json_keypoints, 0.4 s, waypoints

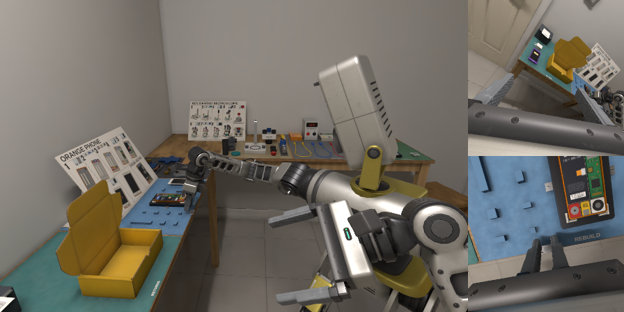R 291 -540 808, 19 -18 -96, -69 -73 0, 18. L 427 41 1034, 56 -71 -42, -57 -70 43, 110. Camera 686 258 1322, -58 -74 -34, -78 62 -2
{"right": {"points": [268.1, -518.4, 924.1, 304.3, -526.4, 808.3, 278.0, -554.2, 808.4]}, "left": {"points": [359.9, 126.6, 1084.4, 390.6, -4.5, 1062.2, 464.3, 86.7, 1006.2]}}

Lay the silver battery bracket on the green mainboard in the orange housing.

{"right": {"points": [219.3, -466.6, 907.2, 300.5, -500.8, 820.1, 258.2, -545.6, 820.0]}, "left": {"points": [359.9, 126.6, 1084.3, 390.5, -4.6, 1062.1, 464.3, 86.6, 1006.1]}}
